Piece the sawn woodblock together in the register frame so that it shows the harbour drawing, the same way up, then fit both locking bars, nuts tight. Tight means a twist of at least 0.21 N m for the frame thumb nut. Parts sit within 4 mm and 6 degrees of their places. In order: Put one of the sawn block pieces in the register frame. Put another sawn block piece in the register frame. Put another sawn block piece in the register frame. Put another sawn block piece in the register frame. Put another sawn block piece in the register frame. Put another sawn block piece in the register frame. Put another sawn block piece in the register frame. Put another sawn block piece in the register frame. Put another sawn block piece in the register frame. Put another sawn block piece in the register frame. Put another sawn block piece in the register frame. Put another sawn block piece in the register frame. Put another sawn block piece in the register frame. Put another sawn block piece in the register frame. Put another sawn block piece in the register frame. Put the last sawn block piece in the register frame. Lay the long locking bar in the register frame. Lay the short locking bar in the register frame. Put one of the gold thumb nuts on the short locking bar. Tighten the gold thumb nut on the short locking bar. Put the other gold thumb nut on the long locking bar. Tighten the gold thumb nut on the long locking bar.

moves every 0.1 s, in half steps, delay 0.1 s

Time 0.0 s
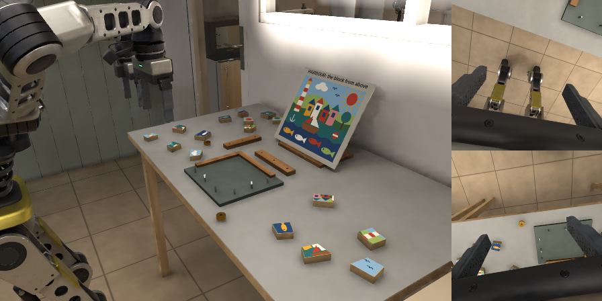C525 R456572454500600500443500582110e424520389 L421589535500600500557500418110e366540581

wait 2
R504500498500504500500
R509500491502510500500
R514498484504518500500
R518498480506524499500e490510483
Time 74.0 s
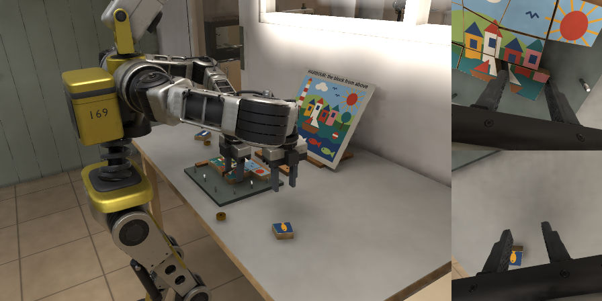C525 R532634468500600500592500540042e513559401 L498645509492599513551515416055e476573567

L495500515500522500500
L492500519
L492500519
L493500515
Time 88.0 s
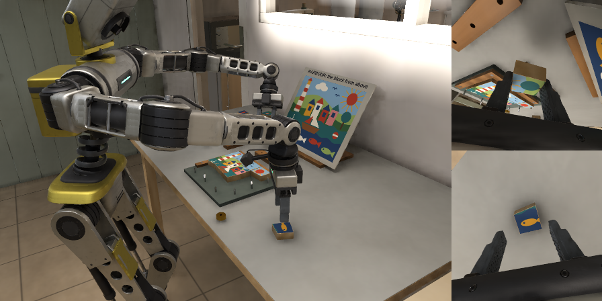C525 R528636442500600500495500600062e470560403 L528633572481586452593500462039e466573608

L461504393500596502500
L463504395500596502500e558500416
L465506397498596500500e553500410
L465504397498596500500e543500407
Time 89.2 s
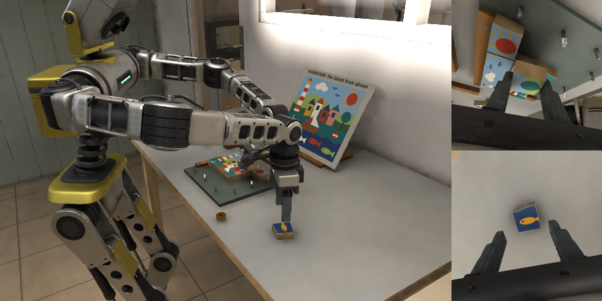C525 R528636442500600500493500600062e471560404 L508636508467585541423500436039e488571546

L499512486498514500500
L499506494500506500500
hold
hold
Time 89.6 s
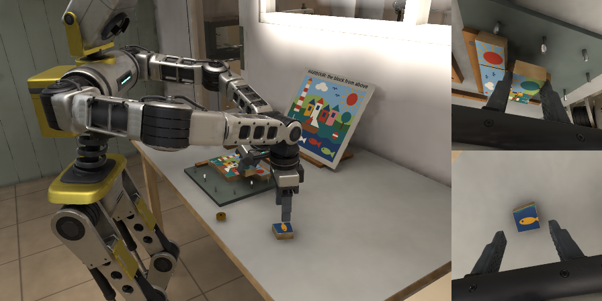C525 R528636442500600500493500600062e471561403 L508638505471585544417500445039e487572540

hold
R502522500 L500516500
R504544498 L502532500
R504558498 L502538502
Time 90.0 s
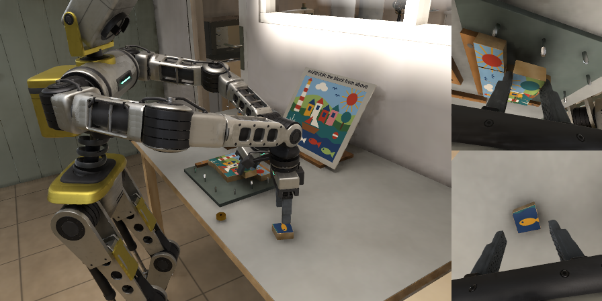C525 R528639442500600500493500600062e471561404 L508640505471585544417500445039e487573540

R502554500 L502532502
R500540500 L500524502
R500526500 L500514504
R500514500 L500508504
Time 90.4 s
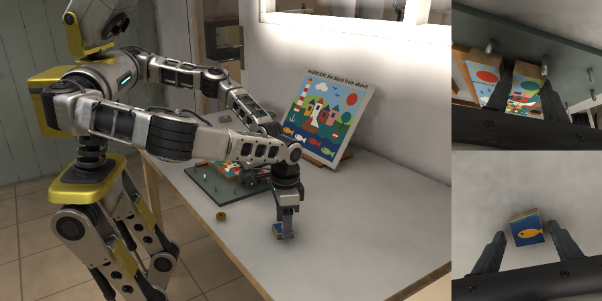C525 R529649441500600500493500600062e472567406 L508646505471585544417500445039e486577538

R500506500500500498478 L500504502500498500503
hold
hold
hold
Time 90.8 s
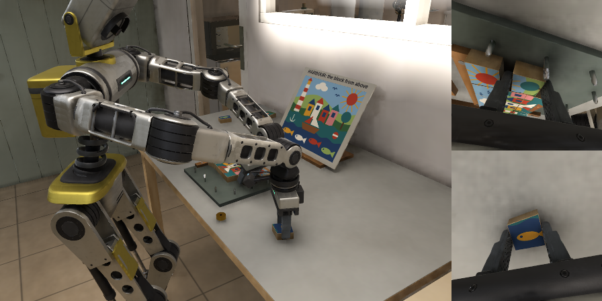C525 R529650441500600500493500600042e472568406 L508647506470585544417500444042e486577538

L500500500498502496500
L502498500488504483500
L502494500481504468500
L500492502476504458500e515460583
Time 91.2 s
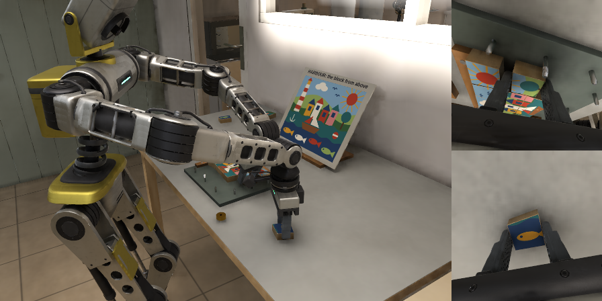C525 R529650441501600500493500600042e472568406 L508647506479589539416504445042e487576542

L500492500471506455500e508464582
L500492498469506457500
L500494498468506461500
L500496498477506476500
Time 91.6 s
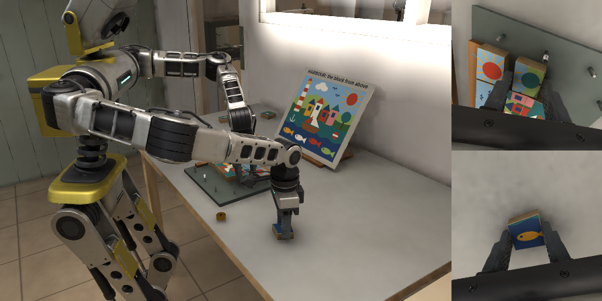C525 R529650441501600500493500600042e472568406 L508645506511597519418520446042e489569560

L502498498491504491500
L508500499
L513500505
L513500509
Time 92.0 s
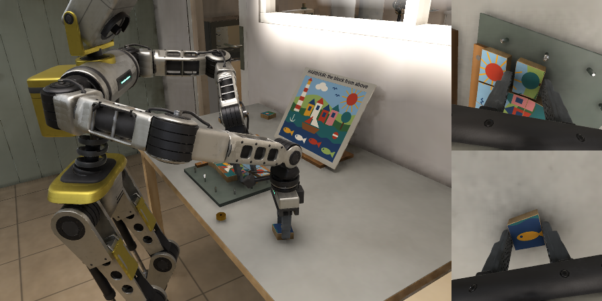C525 R529650441501600500493500600042e472568406 L510645505519597512419522446042e488568566

L511500509
L507500505
hold
L502500502
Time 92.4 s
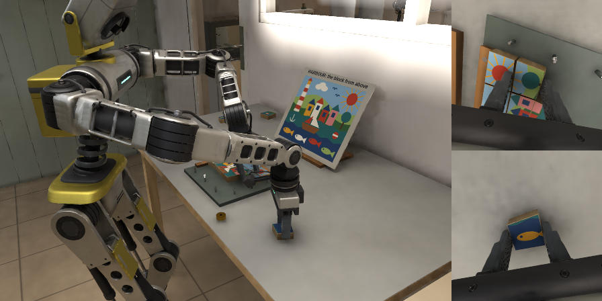C525 R529650441501600500493500600042e472568406 L511645507518598512419522446042e488568567

hold
hold
hold
R500476500 L498492498
R496452504500502500500 L496482500
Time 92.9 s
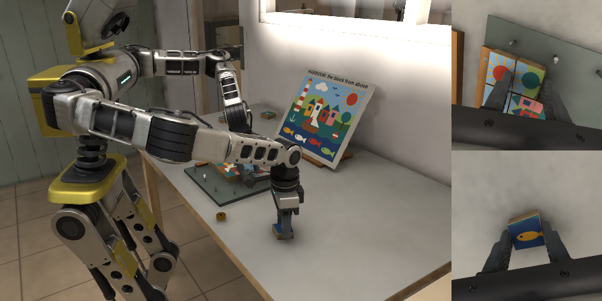C525 R529650441501600500493500600042e472568406 L512645507518597512419522446042e488568567

R484438524500522500500 L499466514498496500500
R469442549500544502500 L506458536496490498500
R452462577500566502500 L514470573492478497500e482474574
R440486597500582500500e515478525 L519490605490468497529
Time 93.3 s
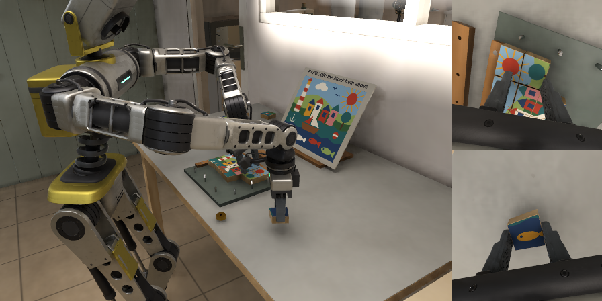C525 R526639446500600500509500600042e471562404 L512639510519598512421522443042e487565572

R436498601500590500500e520480536 L523500624487464495500
R436498603500592500500e520486540 L523500626487464495500
R434500603500594502500e523496550 L523500630487462493500
R434498605500596500500 L526498632487462491500
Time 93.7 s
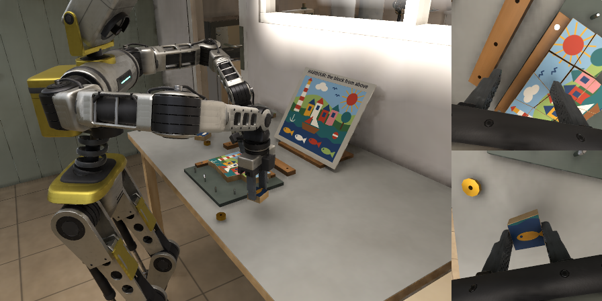C525 R512637468501600500566500575042e475558411 L516637535519598508438518424071e478563594

R433498607500596500500 L526502634489462491500
R433498607502596500500 L526500634491460491500
R433498607502596500500 L526500634491460489500
R433498607502596500500 L526500636491460489500
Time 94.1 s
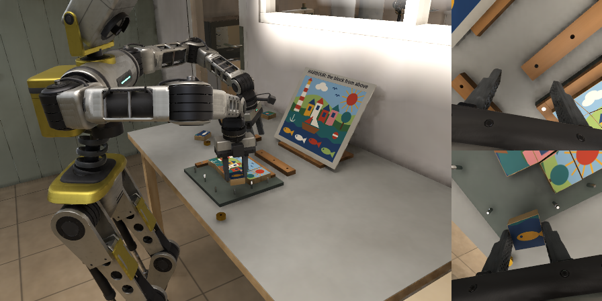C525 R498636491500600499599500514042e480557425 L522637564524597505464514408071e462564612

R433498607500598500500 L526500636493462487500e445494536
R432500605500598500500 L528500636493462487500e451496527
R436500599502590500500 L528498636495460486500e462502520
R443500590502580500500 L526498636497460486500e467504515
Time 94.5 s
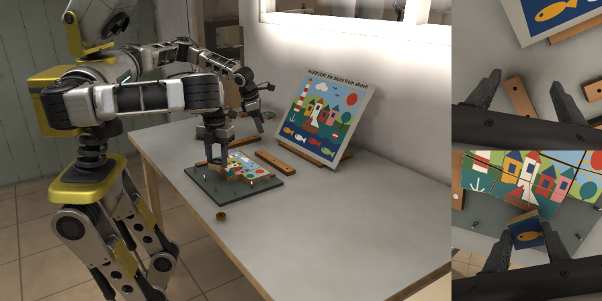C525 R484636514500600499584500446042e482558446 L528637593531595507493509401071e450564621

R458504565500560500500 L526498636496462484500e477502510
R476510539500538500500 L526498636496462484500
R490510519502518500500 L526498638499460486500
R497506506502506500500 L526498636501460486500
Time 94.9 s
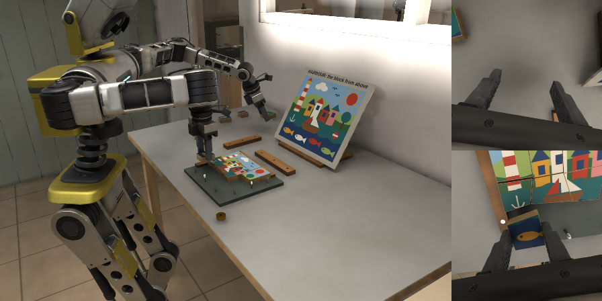C525 R474637528500600499552499415042e481560460 L534637623538591514523505403071e445564623

L526498634503462486500
R500500500 L523498628503464486500
L518500601503472488500
L513500567503480492500
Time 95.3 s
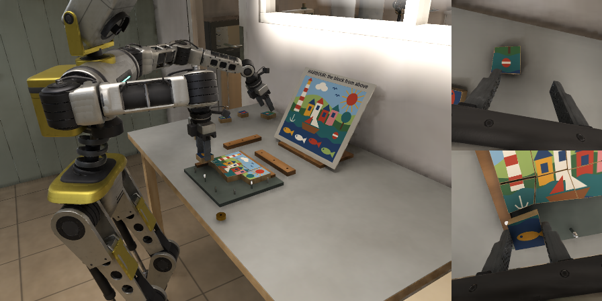C525 R474638529500600500550500413042e480560461 L539636652541587525550501413071e449567621

L510498535502490496500
L505500514
hold
hold
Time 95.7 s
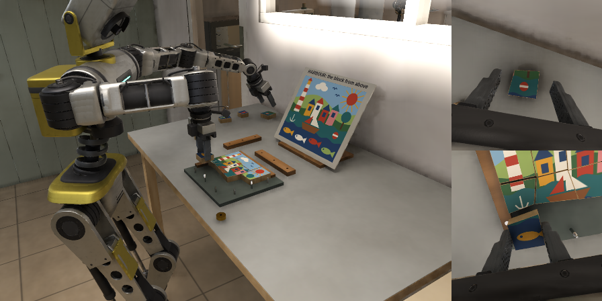C525 R474638529500600500550500413042e480560461 L541636662542586530558500418071e454570618

hold
hold
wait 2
L500500498
L500500498500498500500
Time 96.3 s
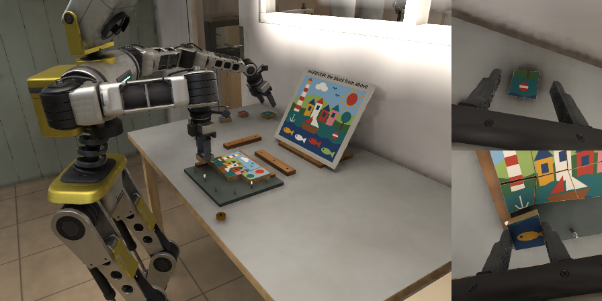C525 R474638529500600500550500413042e480560461 L541636661542585530558500418071e454570618

hold
hold
R502516500 L502522500
R502530500500498500500 L502542498500498500500e517514488
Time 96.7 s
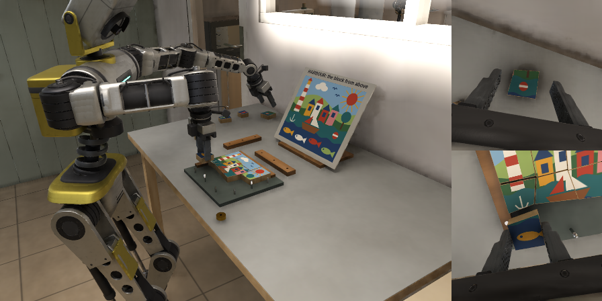C525 R474638529500600500550500413042e480560461 L541637661542585530559500419071e454569618

R502536502 L502554498e516522484
R502530502 L500550500e516524484
R500522502 L498542500
R500514504 L500526500
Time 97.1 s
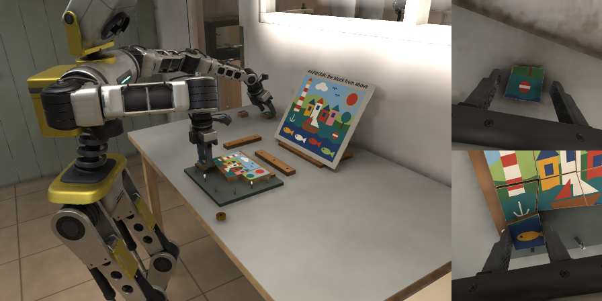C525 R474645529500600500551500414042e480564462 L541648661542586531559500420071e457574615

R500508504 L500512500
hold
L500502500
R500500500500500500503 L500500500500500500477
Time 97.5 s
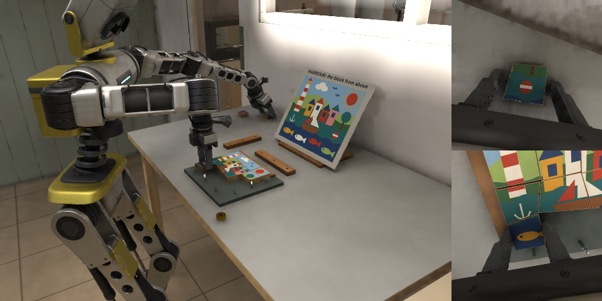C525 R474646530500600500551500414042e480566463 L541650661542585531559500419071e458576614

hold
hold
hold
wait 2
R500492500 L500474500
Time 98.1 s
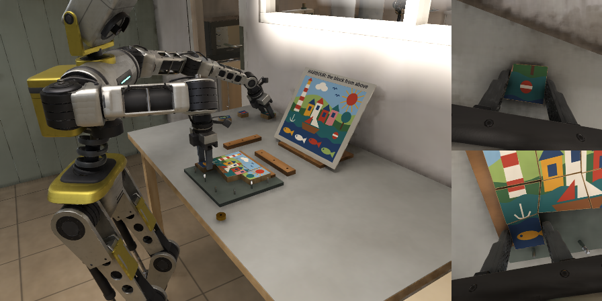C525 R474647530500600500551500414045e480566463 L541650661542585531559500419051e458576614

R502482498 L499450494
R505464487 L493440467
R508452477 L485446437500502500500
R520460442 L478462406500504500500
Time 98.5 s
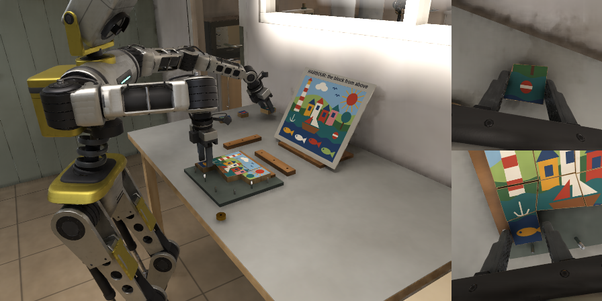C525 R475643529500600500551500414045e480563461 L540642658542585531559500419051e454570618

R534476402e512468402 L472484380500504500500
R541488375e506470379 L470496364500504500500
R543494369e495478376 L470500360500504500500
R543496369e484482379 L468502361500504500500
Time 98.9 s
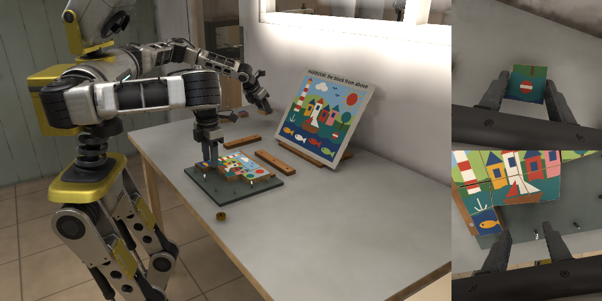C525 R481636511500600500551500414045e482556443 L535637634543585530557500418051e444565623

R545494371 L470500360498504500500e514500495
R543494371 L470502360498506502500e525500489
R543494371 L470500360e540498482
R543496371 L468502361500504500500
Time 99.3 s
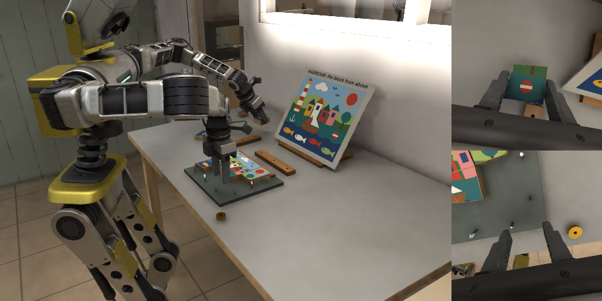C525 R490635483500600501551500414045e477553417 L528636605544585529554500416051e445565623

R543496373 L470500362500506500500
R535496394 L470500362
R526498423 L470500362498504500500e575508446
R516498458 L470500362498504500500
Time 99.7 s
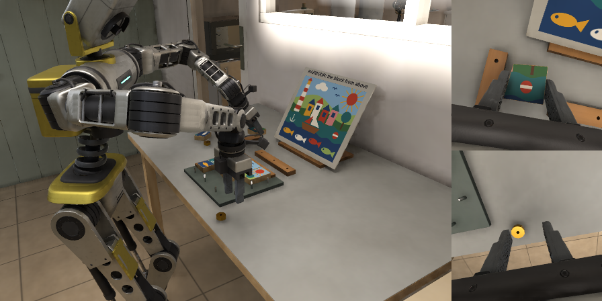C525 R499634456500600501551500414045e466553398 L521636575545585527552500414051e457566616

R505500485 L470500364500506500500
R500500498 L468502363e579518407
R500500500 L468500363500504502500e574520394
L470500362500506502500e565518385
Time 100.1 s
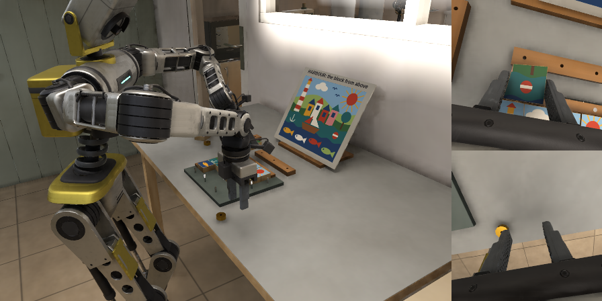C525 R501634451500600500551500414045e463553395 L514636545546585526549500413051e474570599

L470500362e552522382
L468498365498504500500e539522375
L468500367498506500500e527520373
L475504392e513518396
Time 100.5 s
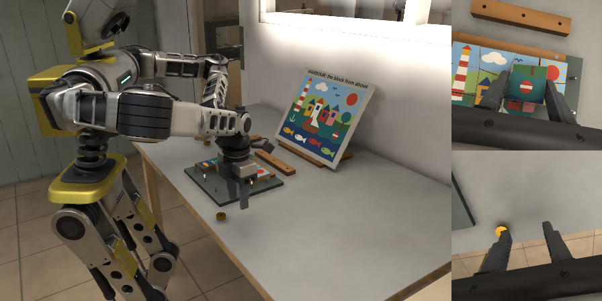C525 R501634451500600500551500414045e463553395 L508636516546585524546500411051e486574573

L482510427500504500500e505514429
L492512463
L499506486
hold
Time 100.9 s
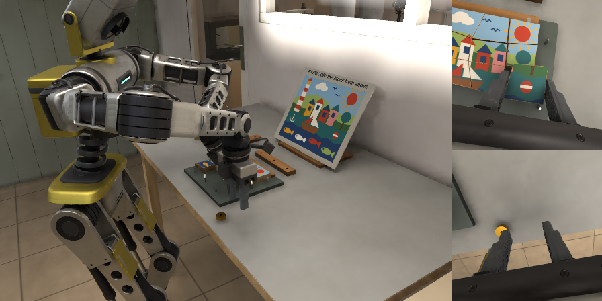C525 R501634451500600500551500414045e463553395 L503638499547585523544501410051e488577556

L500500500
hold
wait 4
L500500502
hold
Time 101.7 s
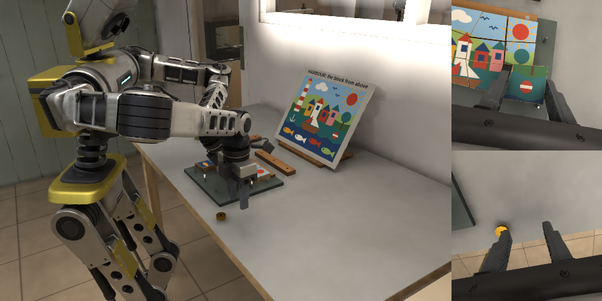C525 R501634451500600500551500414045e463553395 L503638498547585523543500410051e488577556

hold
L498514500
L496530500500498500500
L498536500
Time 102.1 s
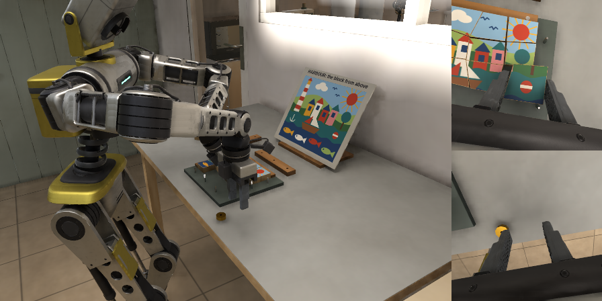C525 R501634451500600500551500414045e463553395 L503639499547585523543500410051e488578556

L500534502
L500524502
L500516502
hold
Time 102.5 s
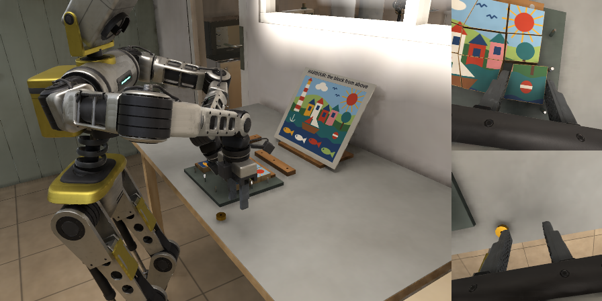C525 R501634451500600500551500414045e463553395 L503646499546585523544500410051e487582556

L500502500500500500503
L500500500
L500500500500500502500
L500498500498498520500
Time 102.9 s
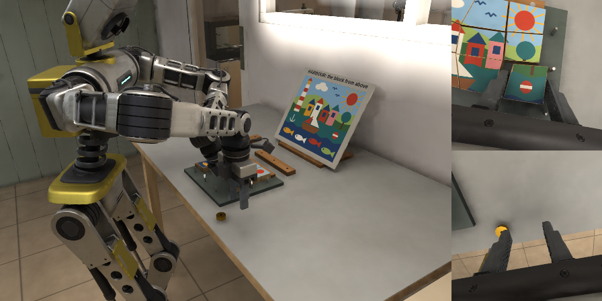C525 R501634451500600500551500414045e463553395 L503647499547585523544500410054e487582556

L500494500494496541500
L502492500493496551500e502490516
L500492498493496553500
L500492498491494551500
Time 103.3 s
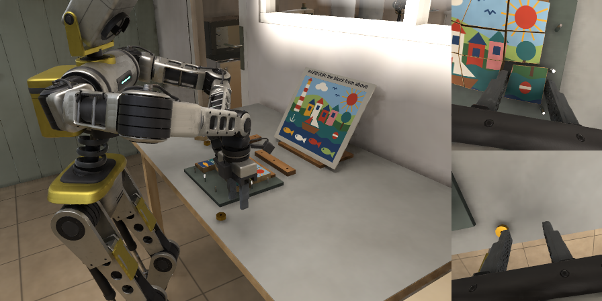C525 R501634451500600500551500414045e463553395 L503646499524595521545509411054e487582558

L498496500489492545500
L496498502493490527500
L492500505499488510500
L491500509
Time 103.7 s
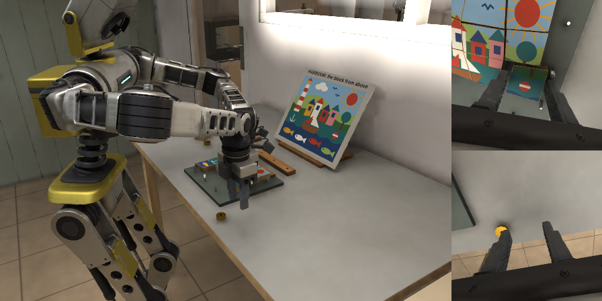C525 R501634451500600500551500414045e463553395 L503645499492598515546517413054e486583559

L491500513
L493500513
L495500513
L497500508
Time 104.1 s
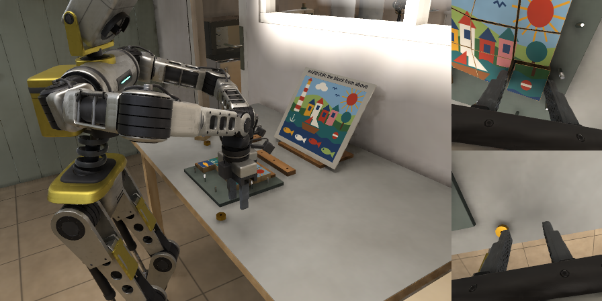C525 R501634451500600500551500414045e463553395 L501645501491598516549518414054e486583561

hold
hold
L500492498
L500484496498500498500
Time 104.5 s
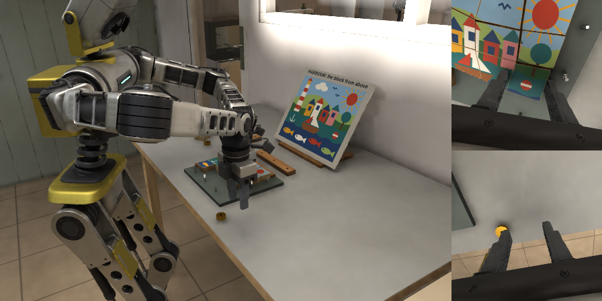C525 R501634451500600500551500414045e463553395 L501645502491598516549518414054e486583563

L499480488491500495500
L496482480485500491500
L488488465474500485500
L481498452466500479500e491512531
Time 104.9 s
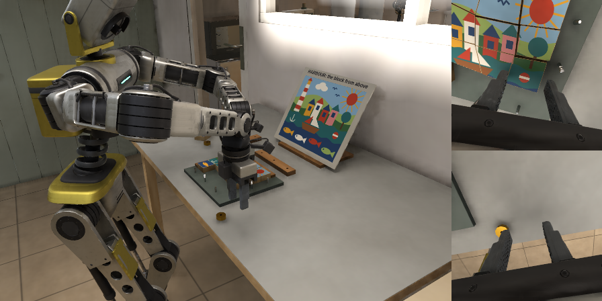C525 R501634451500600500551500414045e463553395 L500641500495599510549511414054e486582564

L483504455466500481500e491514527
L486510465472500487500
L492518481485500493500
L497522494
